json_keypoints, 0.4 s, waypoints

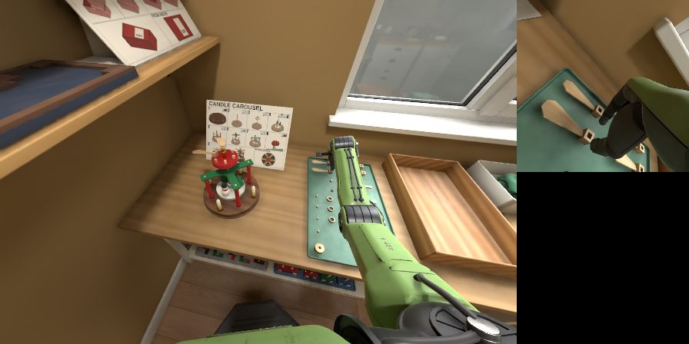R 677 -414 60, -7 -23 -97, 96 -28 -1, 13, tips 15 27 125, 16 67 126, 6 44 74, -10 40 66. Base. Camera 129 -8 642, 68 -6 -73, -9 -100 0
{"arm": {"points": [686.1, -386.6, 176.0, 661.4, -409.7, 59.6, 693.4, -418.9, 59.4], "thumb": [15.0, 27.0, 124.7], "index": [15.6, 66.9, 126.0], "middle": [6.4, 43.7, 74.0], "ring": [-9.6, 40.2, 65.6]}, "base": [0.0, 0.0, 0.000]}

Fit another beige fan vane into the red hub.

{"arm": {"points": [687.0, -387.0, 141.3, 662.8, -410.2, 24.9, 695.1, -419.1, 24.8], "thumb": [15.1, 26.9, 124.7], "index": [15.5, 66.8, 125.9], "middle": [6.3, 43.7, 74.1], "ring": [-9.6, 40.2, 65.7]}}
